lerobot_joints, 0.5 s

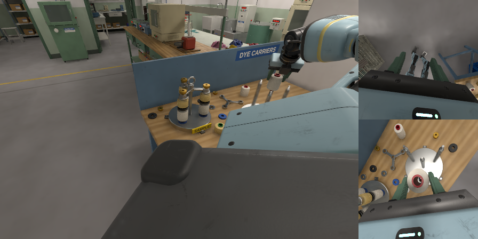R joints 80 135 -84 75 -79 54 30, 1 -891 283, 4 -49 -87, -100 -9 0, 51. L joints 125 56 -81 120 -73 104 -96, 398 253 317, 0 1 -100, 31 -95 -1, 64. Torso joints 451. Base. Head -66 38. Camera 122 -79 579, 32 -72 -61, -91 -41 0
{"right_j1.pos": 80.0, "right_j2.pos": 135.0, "right_j3.pos": -83.6, "right_j4.pos": 75.0, "right_j5.pos": -79.0, "right_j6.pos": 54.0, "right_j7.pos": 29.5, "right_grip.pos": 46, "left_j1.pos": 125.2, "left_j2.pos": 56.0, "left_j3.pos": -81.1, "left_j4.pos": 119.6, "left_j5.pos": -72.9, "left_j6.pos": 104.0, "left_j7.pos": -95.8, "left_grip.pos": 58, "t1.pos": 451.2, "forward.pos": 0.0, "left.pos": 0.0, "turn_left.pos": 0.0, "pan.pos": -65.9, "tilt.pos": 37.8}

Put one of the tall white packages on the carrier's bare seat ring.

{"right_j1.pos": 81.6, "right_j2.pos": 134.4, "right_j3.pos": -87.2, "right_j4.pos": 76.0, "right_j5.pos": -79.7, "right_j6.pos": 51.0, "right_j7.pos": 30.6, "right_grip.pos": 45, "left_j1.pos": 125.2, "left_j2.pos": 56.1, "left_j3.pos": -81.1, "left_j4.pos": 119.6, "left_j5.pos": -72.9, "left_j6.pos": 104.0, "left_j7.pos": -95.9, "left_grip.pos": 58, "t1.pos": 451.2, "forward.pos": 0.0, "left.pos": -0.1, "turn_left.pos": 0.0, "pan.pos": -65.8, "tilt.pos": 37.8}
